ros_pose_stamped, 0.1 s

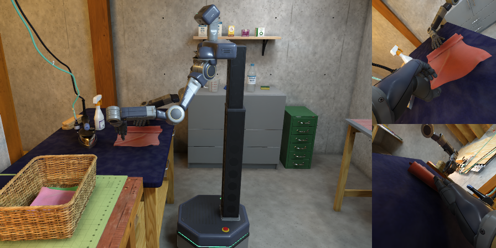R 479 -72 833, 0 51 -86, -1 86 51, 30, tips 56 104 74, 27 143 97, 5 153 102, -18 144 98, -40 122 85. L 524 280 939, 2 -26 -97, -9 96 -26, 30, tips 15 -25 124, 21 -69 125, 4 -69 125, -12 -70 122, -27 -72 109. Base. Camera 127 1774 1511, 3 -95 -32, -100 -3 0
right_pose: {position: {x: 0.4789, y: -0.0721, z: 0.8334}, orientation: {x: 0.003, y: -0.964, z: -0.267, w: 0.001}}
right_gripper: {position: 0.0298}
right_thumb: {thumb_x: 0.0557, thumb_y: 0.1036, thumb_z: 0.0743}
right_index: {index_x: 0.0271, index_y: 0.1435, index_z: 0.0970}
right_middle: {middle_x: 0.0045, middle_y: 0.1534, middle_z: 0.1021}
right_ring: {ring_x: -0.0176, ring_y: 0.1445, ring_z: 0.0975}
right_little: {little_x: -0.0400, little_y: 0.1224, little_z: 0.0848}
left_pose: {position: {x: 0.5241, y: 0.2800, z: 0.9388}, orientation: {x: -0.044, y: 0.990, z: -0.130, w: 0.005}}
left_gripper: {position: 0.0298}
left_thumb: {thumb_x: 0.0152, thumb_y: -0.0245, thumb_z: 0.1241}
left_index: {index_x: 0.0211, index_y: -0.0692, index_z: 0.1251}
left_middle: {middle_x: 0.0039, middle_y: -0.0695, middle_z: 0.1250}
left_ring: {ring_x: -0.0122, ring_y: -0.0700, ring_z: 0.1220}
left_little: {little_x: -0.0271, little_y: -0.0715, little_z: 0.1093}
base: {forward: 0.0000, left: 0.0000, turn_left: 0.000}

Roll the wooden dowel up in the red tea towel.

right_pose: {position: {x: 0.4793, y: -0.0699, z: 0.8300}, orientation: {x: 0.003, y: -0.964, z: -0.267, w: 0.000}}
right_gripper: {position: 0.0296}
right_index: {index_x: 0.0271, index_y: 0.1434, index_z: 0.0971}
right_middle: {middle_x: 0.0044, middle_y: 0.1533, middle_z: 0.1021}
right_little: {little_x: -0.0401, little_y: 0.1224, little_z: 0.0848}
left_thumb: {thumb_x: 0.0151, thumb_y: -0.0244, thumb_z: 0.1237}
left_index: {index_x: 0.0210, index_y: -0.0693, index_z: 0.1250}
left_middle: {middle_x: 0.0039, middle_y: -0.0697, middle_z: 0.1251}
left_ring: {ring_x: -0.0122, ring_y: -0.0699, ring_z: 0.1220}
left_little: {little_x: -0.0271, little_y: -0.0714, little_z: 0.1093}
